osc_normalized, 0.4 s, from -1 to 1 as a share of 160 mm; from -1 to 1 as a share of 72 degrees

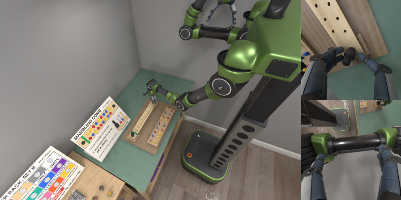R 260 -220 1525, 0 0 -100, 100 0 0, 126, tips 0 -75 146, 12 74 147, -12 74 147. L 626 64 855, -18 11 -98, 84 -50 -21, 33, tips 0 25 145, 12 -25 147, -12 -24 147. Base. Camera 77 759 1898, 42 -50 -76, -83 -55 -9

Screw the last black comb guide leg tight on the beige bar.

[0.000, 0.000, 0.000, 0.000, 0.000, 0.000, -1.00, 0.000, 0.000, 0.000, 0.000, 0.000, 0.000, 0.000, 0.000, 0.000, 0.000, 0.000, 0.000, 0.000, 0.000, 0.000, 0.65, 0.000, -0.036, 0.000, 0.000, 0.040, 0.000, 0.000, 0.038, 0.000, 0.000, 0.000, 0.000]
